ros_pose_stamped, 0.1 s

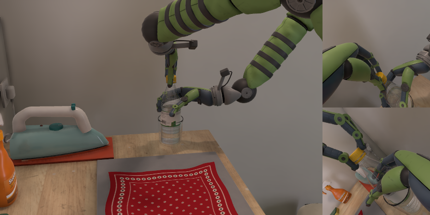R 744 135 134, 25 93 -25, 97 -25 1, 47, tips 15 10 148, 24 72 143, 6 71 145. L 756 108 223, 16 -30 -94, -46 82 -34, 26, tips 17 -22 147, 24 -65 145, 5 -61 143. Camera 187 957 543, 53 -76 -38, -81 -58 1
right_pose: {position: {x: 0.7442, y: 0.1346, z: 0.1340}, orientation: {x: -0.626, y: -0.485, z: -0.485, w: 0.370}}
right_gripper: {position: 0.0468}
right_thumb: {thumb_x: 0.0149, thumb_y: 0.0098, thumb_z: 0.1479}
right_index: {index_x: 0.0237, index_y: 0.0721, index_z: 0.1433}
right_middle: {middle_x: 0.0062, middle_y: 0.0712, middle_z: 0.1453}
left_pose: {position: {x: 0.7559, y: 0.1082, z: 0.2233}, orientation: {x: -0.250, y: 0.953, z: -0.168, w: 0.040}}
left_gripper: {position: 0.0260}
left_thumb: {thumb_x: 0.0173, thumb_y: -0.0218, thumb_z: 0.1472}
left_index: {index_x: 0.0237, index_y: -0.0648, index_z: 0.1447}
left_middle: {middle_x: 0.0053, middle_y: -0.0609, middle_z: 0.1432}

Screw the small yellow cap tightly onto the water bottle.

right_pose: {position: {x: 0.7438, y: 0.1352, z: 0.1326}, orientation: {x: -0.625, y: -0.488, z: -0.481, w: 0.375}}
right_gripper: {position: 0.0334}
right_thumb: {thumb_x: 0.0161, thumb_y: 0.0261, thumb_z: 0.1487}
right_index: {index_x: 0.0215, index_y: 0.0538, index_z: 0.1396}
right_middle: {middle_x: 0.0057, middle_y: 0.0667, middle_z: 0.1432}
left_pose: {position: {x: 0.7560, y: 0.1077, z: 0.2212}, orientation: {x: -0.229, y: 0.958, z: -0.169, w: 0.036}}
left_gripper: {position: 0.0110}
left_thumb: {thumb_x: 0.0123, thumb_y: -0.0488, thumb_z: 0.1452}
left_index: {index_x: 0.0207, index_y: -0.0418, index_z: 0.1357}
left_middle: {middle_x: 0.0057, middle_y: -0.0522, middle_z: 0.1394}
